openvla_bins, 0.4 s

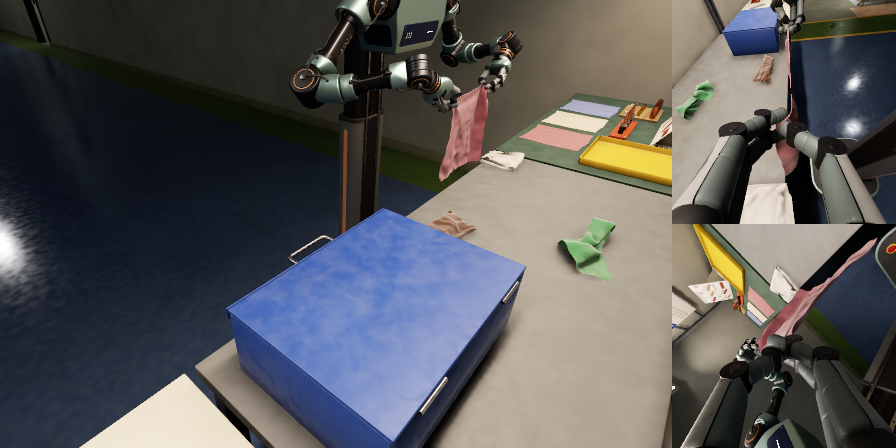R 366 -380 1246, 61 13 78, -74 44 51, 0, tips 0 1 143, 12 -9 141, -12 2 148. L 541 -488 1415, -50 81 -31, -75 -22 62, 0, tips 0 0 144, 12 -4 146, -12 -2 146. Base. Camera 1458, 0 -84 -54

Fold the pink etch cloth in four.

127 128 130 128 128 128 0 128 128 128 128 128 128 128 128 128 127 128 130 128 128 128 0 128 128 128 128 128 128 128 128 128 128 128 128
